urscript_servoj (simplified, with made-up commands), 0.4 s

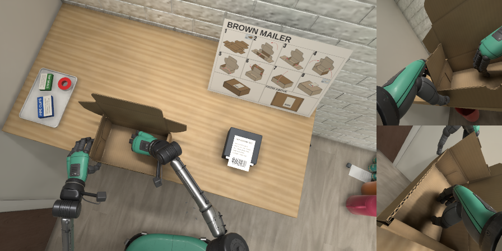R joints 70 -2 -58 47 69 -57 -54, 622 110 869, 25 0 -97, 12 99 3, 44, tips 15 17 124, 21 75 125, 4 77 125, -13 77 122, -27 79 110. L joints 11 14 4 118 9 -58 18, 572 275 930, 48 -10 -87, -87 -22 -45, 75, tips 15 -2 124, 20 -92 125, 4 -92 125, -12 -92 122, -28 -94 108. Torso joints 257. Base. Camera 455 -64 1874, 25 2 -97, 9 -100 0
right: servoj([1.2206, -0.0294, -1.0108, 0.8178, 1.2035, -0.9940, -0.9383])
right: rq_move(137)
right: set_thumb([0.015, 0.017, 0.124])
right: set_index([0.021, 0.075, 0.125])
right: set_middle([0.004, 0.077, 0.125])
right: set_ring([-0.013, 0.077, 0.122])
right: set_little([-0.027, 0.079, 0.110])
left: servoj([0.1969, 0.2433, 0.0780, 2.0536, 0.1640, -1.0206, 0.3201])
left: rq_move(56)
left: set_thumb([0.015, -0.002, 0.124])
left: set_index([0.020, -0.092, 0.125])
left: set_middle([0.004, -0.092, 0.125])
left: set_ring([-0.012, -0.092, 0.122])
left: set_little([-0.028, -0.094, 0.108])
set_torso([0.257])
set_base([0.000, 0.000, 0.0000])

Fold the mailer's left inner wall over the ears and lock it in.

right: servoj([1.2307, -0.0314, -1.0703, 0.7713, 1.2704, -0.9475, -0.9681])
right: rq_move(138)
right: set_thumb([0.017, 0.018, 0.124])
right: set_index([0.021, 0.077, 0.125])
left: servoj([0.1719, 0.3543, 0.0746, 2.0325, 0.3913, -0.8882, 0.1777])
left: set_index([0.022, -0.091, 0.126])
set_base([0.000, 0.000, 0.0002])
